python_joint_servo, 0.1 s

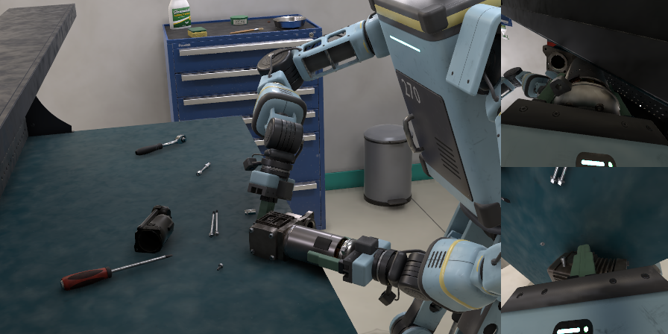R joints 87 28 -99 109 -134 61 137, 447 -26 31, 32 29 -90, -63 -64 -43, 0. L joints 34 53 -81 112 -107 -39 140, 342 109 37, 71 -70 3, 71 71 -3, 71. Torso joints 468. Base. Camera 655 1385 697, -13 -93 -34, -99 15 -5
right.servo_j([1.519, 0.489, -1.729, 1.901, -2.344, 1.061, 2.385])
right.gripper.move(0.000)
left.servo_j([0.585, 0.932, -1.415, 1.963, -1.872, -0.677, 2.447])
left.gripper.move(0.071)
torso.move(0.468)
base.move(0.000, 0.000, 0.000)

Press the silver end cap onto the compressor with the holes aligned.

left.servo_j([0.586, 0.931, -1.415, 1.964, -1.870, -0.675, 2.445])
left.gripper.move(0.062)
